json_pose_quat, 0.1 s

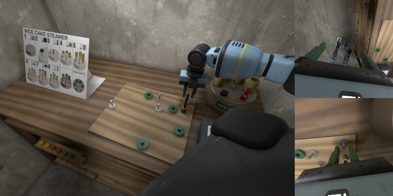R 455 -499 60, 0 0 -100, -77 -64 0, 28. L 376 163 291, 0 0 -100, 28 -96 0, 110. Base. Head -36 45. Camera 170 -48 536, 57 -42 -71, -59 -81 0
{"right": {"position": [0.455, -0.499, 0.060], "rotation": [0.001, 0.905, -0.424, 0.001], "gripper": 0.028}, "left": {"position": [0.376, 0.163, 0.291], "rotation": [0.001, 0.990, 0.140, -0.001], "gripper": 0.110}, "base": [0.000, 0.000, 0.000], "head": [-0.630, 0.786]}

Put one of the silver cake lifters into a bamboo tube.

{"right": {"position": [0.455, -0.499, 0.053], "rotation": [0.002, 0.906, -0.424, 0.001]}, "head": [-0.629, 0.786]}
